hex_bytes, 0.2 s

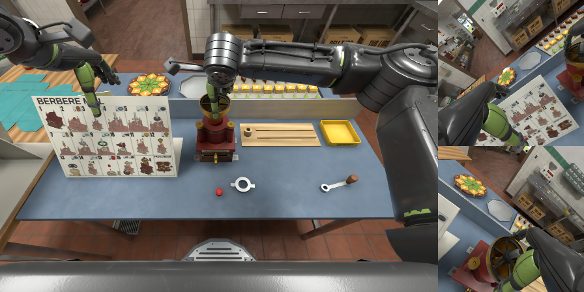R -10 363 422, 0 100 0, -1 0 100, 96, tips 15 -12 123, 23 106 124, 6 106 125, -10 41 66, -21 39 59. L -273 274 347, 0 100 0, 0 0 -100, 96, tips 15 12 123, 21 -106 124, 4 -106 125, -13 -107 122, -28 -104 102. Base. Head 0 54. Camera 617, 0 81 58, 100 0 0

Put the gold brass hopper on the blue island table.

8017FB817800800800000800800800800800800800800800800800800800800800800800800800800800000800800800800800800800800800800800800800800800800800800800800
